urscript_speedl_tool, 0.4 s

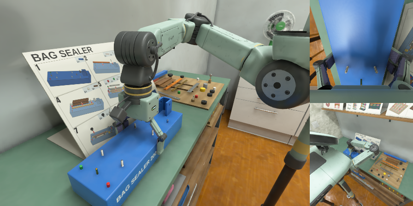R -39 291 336, -1 100 -1, -86 0 51, 110. Base. Camera 323, 0 45 89, 100 0 0

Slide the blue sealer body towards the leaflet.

speedl(in_tool([-0.150, -0.001, 0.001, 0.00, 0.00, 0.00]), a=5)
rq_move(44)
set_base([0.000, 0.000, 0.000])
